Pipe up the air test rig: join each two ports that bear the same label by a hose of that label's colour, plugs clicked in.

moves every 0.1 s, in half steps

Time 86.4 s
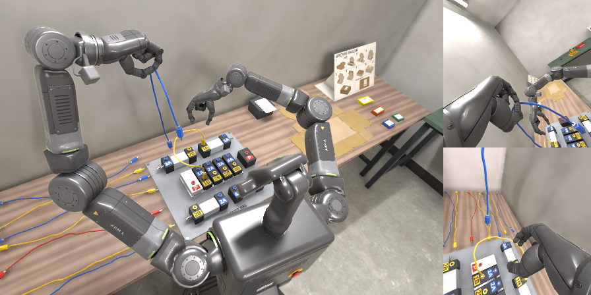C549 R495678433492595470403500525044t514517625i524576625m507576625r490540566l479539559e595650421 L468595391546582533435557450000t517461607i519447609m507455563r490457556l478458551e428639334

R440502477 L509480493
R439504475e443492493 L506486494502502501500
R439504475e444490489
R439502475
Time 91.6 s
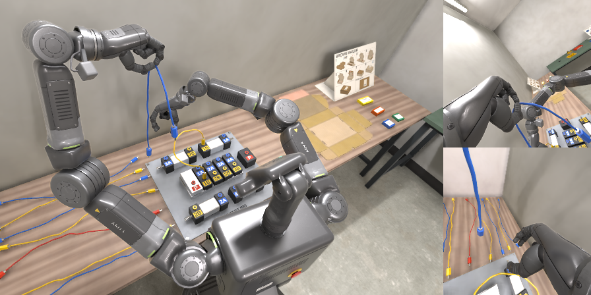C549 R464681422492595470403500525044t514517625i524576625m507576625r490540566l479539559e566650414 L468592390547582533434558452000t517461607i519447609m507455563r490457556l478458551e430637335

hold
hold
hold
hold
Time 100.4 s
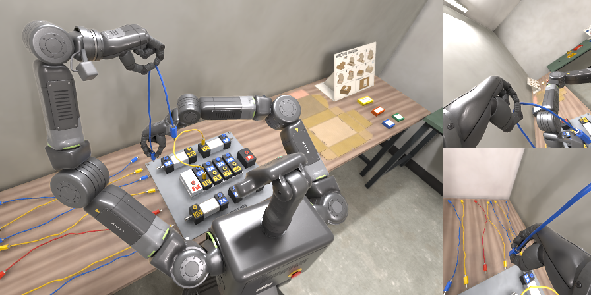C549 R457683394492597475403499525009t515535624i524559625m506559625r490540562l479539556e563640409 L468592390547582533434558452000t517461607i519447609m507455563r490457556l478458551e430637335

Rr500500497l500500498
Rr500500497l500500498
R506498500l500500498 L506498500
R519500511m499492496r500501497l500501498 L514502507497496501500
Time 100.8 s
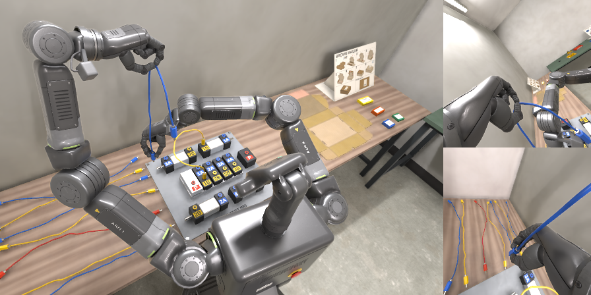C549 R458683394492597475403499525008t515535624i524559625m506559625r490540559l479540554e564640409 L468592390547582533434558452000t517461607i519447609m507455563r490457556l478458551e430637335

R536502525502500501500 L525506519495492502500
R555504542504502499500 L538512530494488506500
R570506554506502500500r500501499l500501499e562498522 L548516540491484507500
R577506559506502500500 L553516544491480507500
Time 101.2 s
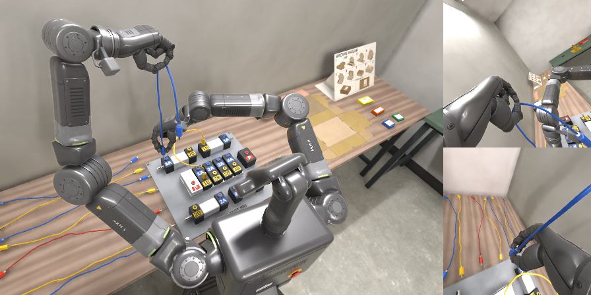C549 R467684403492597478404498526008t515536624i524559625m505559625r490541557l478541552e574641413 L474595396541585533436553444000t517461607i519447609m507455563r490457556l478458551e432636337

R579506559506502500500 L554516544491480507500
R577508559507502498500i498493497r499501499l500501499 L553518544491480507500
R577510559507500498500e569512515 L551522543490480509500e521484514
R573522557506500500500e568516513 L548532540490480509500e516490510
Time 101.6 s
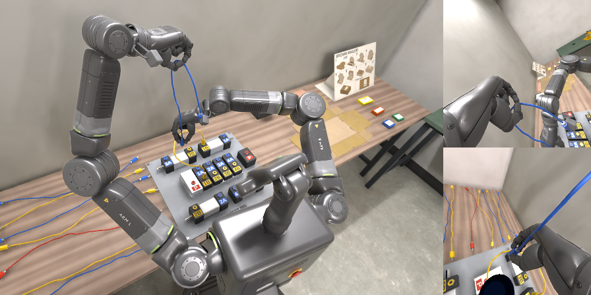C549 R483686416492598483404497527008t515536624i524559625m505559625r490542556l478542551e589643418 L484600407532589532443545431000t517461607i519447609m507455563r490457556l478458551e436633340

R569534551506502500500 L543546536491482507500e507500511
R557552543504502499500 L532564530491482507500e492516504
R543566534504502499500 L519578519489480507500
R527582520 L502590505489480507500
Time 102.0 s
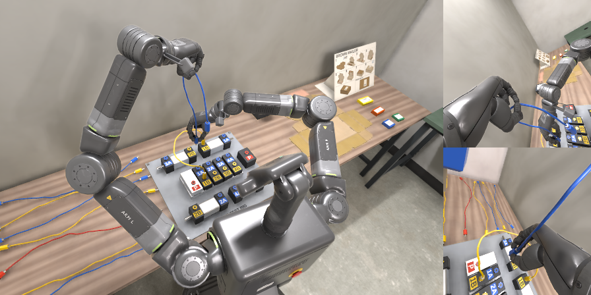C549 R495697426492599486404496528008t515536624i524559625m505559625r489542556l478542551e600649420 L491613413522593529450536421000t517461607i519447609m507455563r490457556l478458551e435635341

R516588510 L489598494491482507500
R508590503 L481602487491482507500e459538471
R503590499 L478600484491482507500e461538467
R501586498 L478596484491482507500e466538471
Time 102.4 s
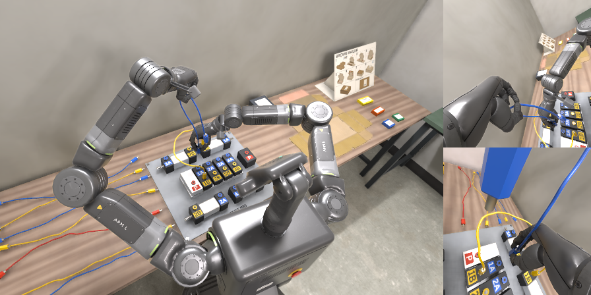C549 R497716428492599487404496528008t515536624i524559625m505559625r489542556l478542551e602658423 L487635412514596525460528413000t517461607i519447609m507455563r490457556l478458551e427644336

R501580496 L480590485491484507500e471534473
R503568499 L483576488492488506500e478526478
R503554499 L489558490492490504500e483520481
R503538499 L492544493495492502500
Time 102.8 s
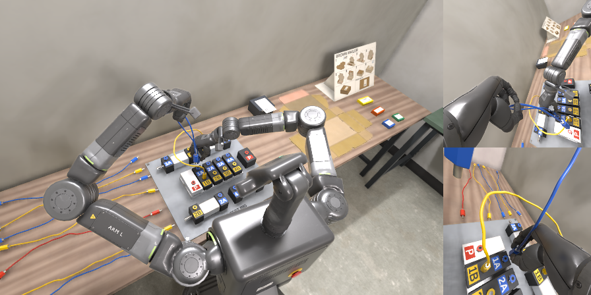C549 R497731428492599487404496528008t515536624i524559625m505559625r489542556l478542551e600664424 L483652409508598520468521408000t517461607i519447609m507455563r490457556l478458551e422649331

R503530499 L494534494497494503500
R501514498 L498516495
R501504498
L503498499
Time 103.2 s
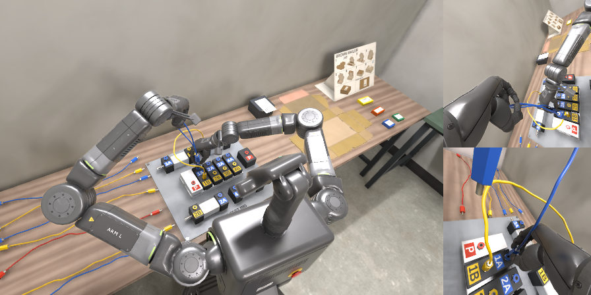C549 R497736427492599487404496528008t515536624i524559625m505559625r489542556l478542551e599666425 L482657408506598519470520407000t517461607i519447609m507455563r490457556l478458551e421651329

hold
hold
hold
R503500499504500501500
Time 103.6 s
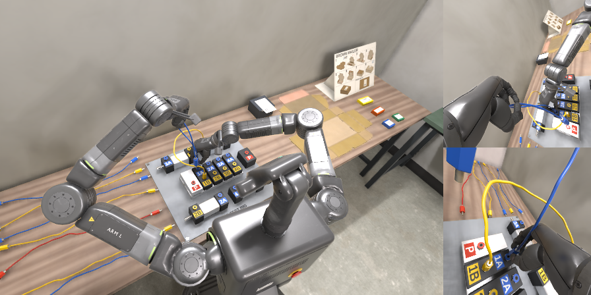C549 R497736428492599487404496528008t515536624i524559625m505559625r489542556l478542551e599666425 L482657408506598519470520407000t517461607i519447609m507455563r490457556l478458551e421651329

R503502497t501513496r500501500e496490499
R504502495504498501500e496490499
R504502495506498502500e498496499
R503504497
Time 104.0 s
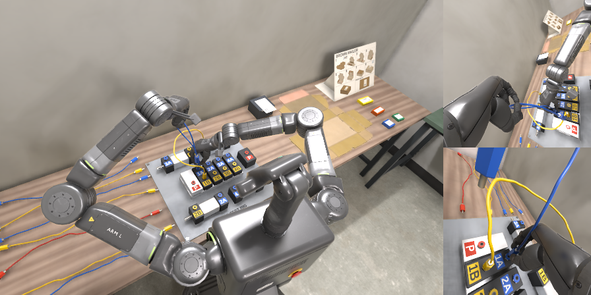C549 R497737427491599490404494527008t515535624i524559625m505559625r490543556l478542551e599665425 L482657408506598519470520407000t517461607i519447609m507455563r490457556l478458551e421651329

R504508499504500501500
R504512499
R503512499
hold
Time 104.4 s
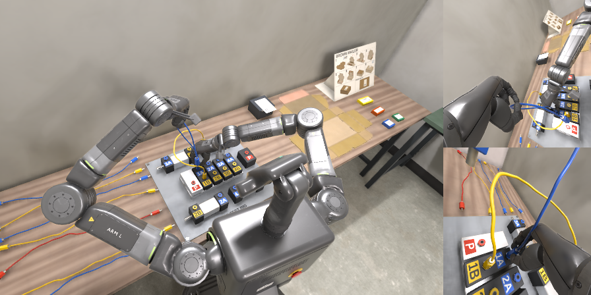C549 R497739427490599492404493527008t515535624i524558625m505559625r490543556l478542551e599666425 L482657408506598519470520407000t517461607i519447609m507455563r490457556l478458551e421651329

R503504497t501515495i498492498m500492497
Rt501517494i498491497m500491496
Rt501519493i498490497m500489495
Rt501520492i498490496
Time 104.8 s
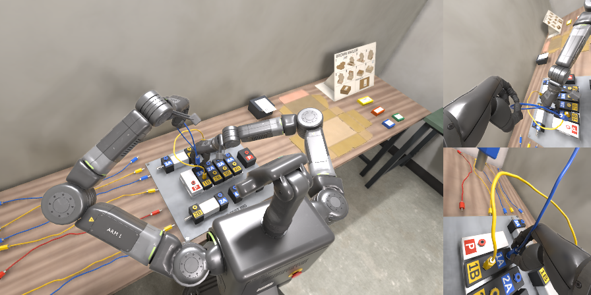C549 R497739427490599492404493527008t514536624i524558625m505559625r490543556l478542551e599666425 L482657408506598519470520407000t517461607i519447609m507455563r490457556l478458551e421651329

R503504499
R504510499
R505516498
R507522498
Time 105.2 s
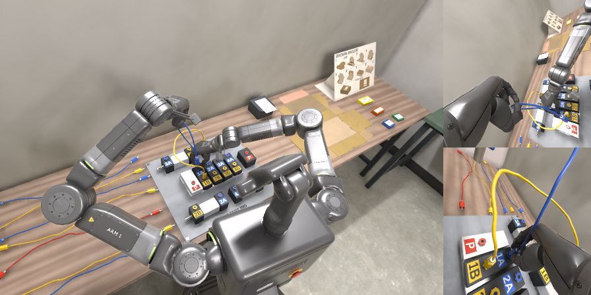C549 R497740427490599492404492527007t513536624i524558625m506559625r490543556l478542551e599667425 L482657408506598519470520407000t517461607i519447609m507455563r490457556l478458551e421651329

R507522498
R507526498
R507530498
Rt503518493m500487493
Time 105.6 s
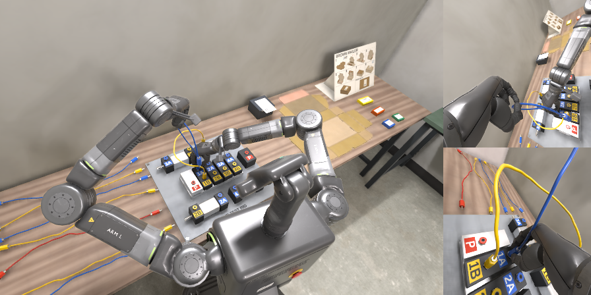C549 R497742427489599492404492527007t513537623i524558625m506559625r490543556l478542551e599668425 L482657408506598519470520407000t517461607i519447609m507455563r490457556l478458551e421651329

Rt504520492i498491497m500489495
hold
hold
hold
